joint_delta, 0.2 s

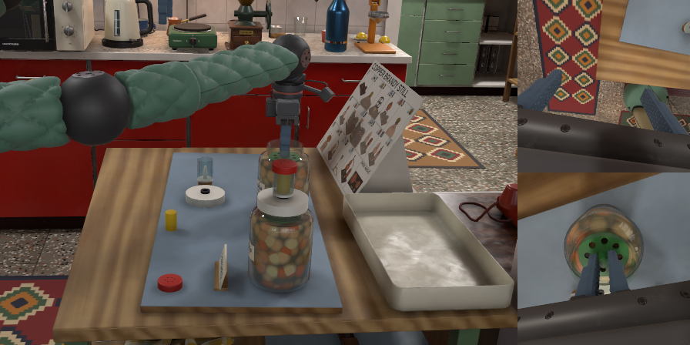R joints 95 -8 -91 46 -85 92 -126, 932 257 163, 0 0 -100, 0 -100 0, 13. L joints 158 78 -137 97 103 -109 16, 618 683 377, 0 0 -100, 0 -100 0, 110. Torso joints 561. Camera 862 -1163 661, 1 93 -36, 100 0 4

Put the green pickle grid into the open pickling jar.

R500500500499500500499511
